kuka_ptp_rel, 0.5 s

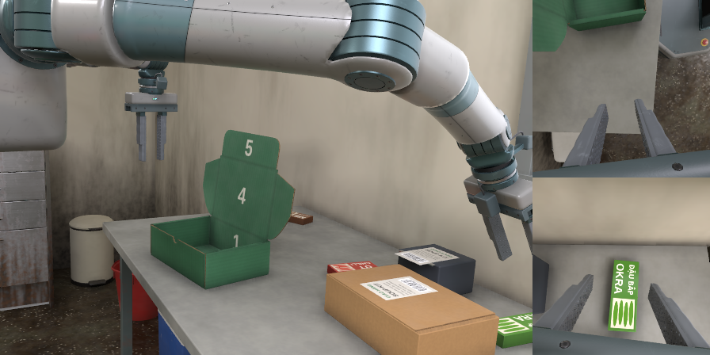R joints 88 58 -110 71 -103 45 -138, 761 -589 136, 45 -15 -88, -32 -95 0, 82. L joints 88 58 -92 131 86 -88 -17, 460 273 217, 0 0 -100, -100 1 0, 40. Torso joints 787. Base. Camera -157 -1009 434, 61 77 -19, 79 -61 4

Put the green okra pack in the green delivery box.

R: PTP_REL {A1 -5.68, A2 -2.79, A3 1.26, A4 -7.63, A5 4.30, A6 -5.49, A7 -7.37}
L: PTP_REL {A1 0.02, A2 0.03, A3 0.01, A4 0.14, A5 -0.01, A6 -0.02, A7 0.11}
